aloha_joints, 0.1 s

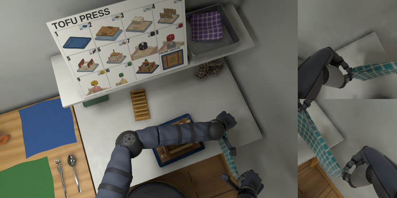R joints 16 47 -42 138 9 -109 84, 390 -245 163, 0 0 -100, 83 -56 0, 0, tips 15 40 123, 16 54 124, 7 45 63, -10 43 56, -22 42 51. L joints 72 4 -89 72 53 -52 34, 583 -132 161, 0 0 -100, -74 67 0, 0, tips 16 -40 123, 17 -54 124, 7 -45 63, -10 -43 56, -22 -42 51. Torso joints 795. Base. Camera 322 149 1180, 29 7 -96, 26 -97 1
[1.257, 0.070, -1.551, 1.253, 0.928, -0.912, 0.597, 0.00, 0.016, -0.040, 0.123, 0.017, -0.054, 0.124, 0.007, -0.045, 0.063, -0.010, -0.043, 0.056, -0.022, -0.042, 0.051, 0.271, 0.819, -0.726, 2.416, 0.150, -1.905, 1.471, 0.00, 0.015, 0.040, 0.123, 0.016, 0.054, 0.124, 0.007, 0.045, 0.063, -0.010, 0.043, 0.056, -0.022, 0.042, 0.051, 0.795, 0.000, 0.000, 0.000]

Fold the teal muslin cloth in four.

[1.270, 0.079, -1.541, 1.272, 0.932, -0.933, 0.608, 0.00, 0.016, -0.049, 0.120, 0.018, -0.046, 0.121, 0.007, -0.044, 0.064, -0.010, -0.043, 0.055, -0.021, -0.041, 0.051, 0.288, 0.822, -0.714, 2.426, 0.174, -1.912, 1.452, 0.00, 0.017, 0.049, 0.120, 0.018, 0.046, 0.121, 0.007, 0.045, 0.063, -0.010, 0.043, 0.056, -0.021, 0.041, 0.052, 0.795, 0.000, 0.000, 0.000]
